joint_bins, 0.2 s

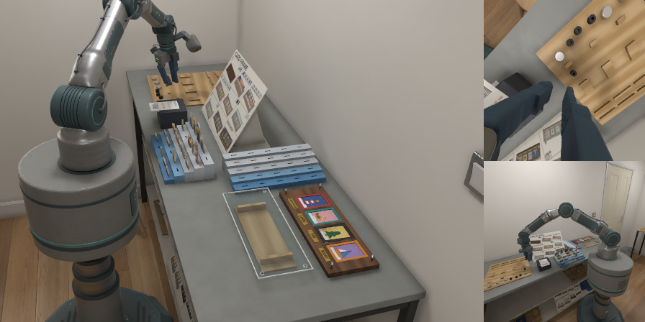R joints -69 51 71 -7 49 123, 312 662 127, 14 10 -99, 76 63 17, 22. Torso joints 194. Base. Camera 289 -1388 974, 13 84 -52, 99 -14 3

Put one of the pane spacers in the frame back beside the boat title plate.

116 153 93 122 140 152 62 128 128 128 128
